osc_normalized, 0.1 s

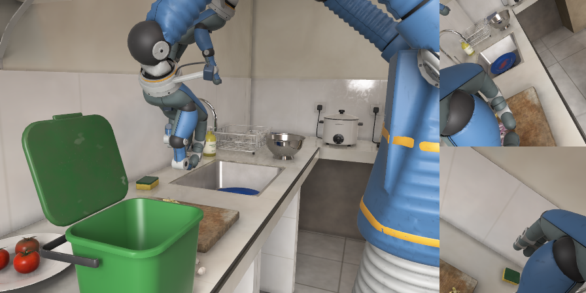R 728 73 451, 0 0 -100, 100 0 0, 154, tips 26 -17 196, 37 167 199, 7 168 200, -22 168 194. L 579 368 236, 1 -1 -100, -14 99 -1, 0, tips 29 -57 176, 33 -91 178, 11 -71 104, -19 -68 93. Camera 197 1092 446, 38 -91 -19, -92 -39 2

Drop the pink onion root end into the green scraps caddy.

[0.000, 0.000, 0.000, 0.000, 0.000, 0.000, -1.00, 0.000, 0.000, 0.000, 0.000, 0.000, 0.000, 0.000, 0.000, 0.000, 0.000, 0.000, 0.000, -0.012, 0.148, 0.005, 0.000, 0.002, 0.019, 1.00, 0.000, 0.000, 0.000, 0.000, 0.000, 0.000, 0.000, 0.000, 0.000, 0.000, 0.000, 0.000]
